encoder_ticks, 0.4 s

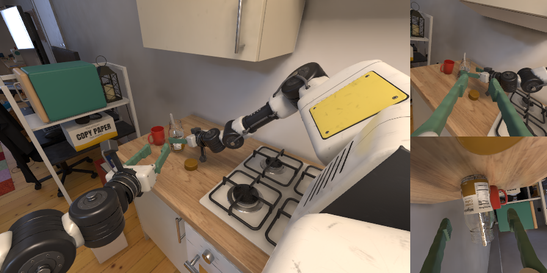R joints -50 122 30 89 17 -32 -66, 771 -573 103, 93 -13 -35, 14 99 -1, 118. L joints 108 0 -100 95 6 -39 -86, 574 -302 256, 53 -83 -14, -82 -55 15, 45. Torso joints 476. Camera 170 -67 577, 57 -64 -52, -75 -67 0
1481,3433,2386,3061,2246,1687,1297,118,3276,2045,909,3134,2118,1607,1065,45,476

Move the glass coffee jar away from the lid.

1560,3369,2360,3159,2228,1667,1245,118,3275,2045,909,3132,2116,1607,1066,45,476
